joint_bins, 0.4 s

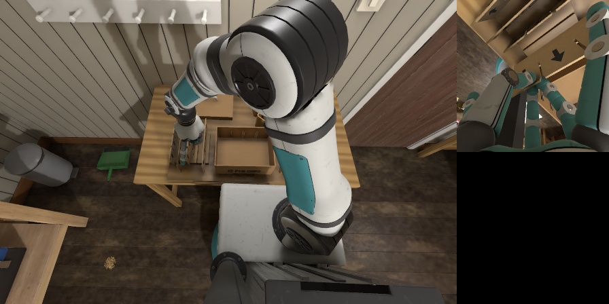R joints -47 25 118 0 37 136, 373 344 199, 0 0 -100, 2 -100 0, 0, tips 0 -6 145, 96 -31 142, 6 7 147, -6 7 148, -96 -31 142. Torso joints 759. Base. Camera 2 192 902, 42 1 -91, 4 -100 0

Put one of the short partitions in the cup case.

149 91 162 121 134 112 14 128 128 128 125 129 130 128 128 128 128 128 128 131 129 129 128 128 128 128
